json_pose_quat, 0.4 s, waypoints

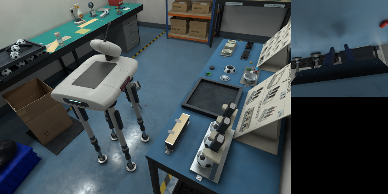R 573 40 49, -27 -76 -59, 95 -32 -1, 31. Base. Camera -806 -735 1631, 67 33 -66, 36 -93 -10
{"arm": {"position": [0.573, 0.040, 0.049], "rotation": [0.260, 0.722, 0.521, -0.373], "gripper": 0.031}, "base": [0.000, 0.000, 0.000]}

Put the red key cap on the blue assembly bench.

{"base": [0.058, 0.000, 0.000]}
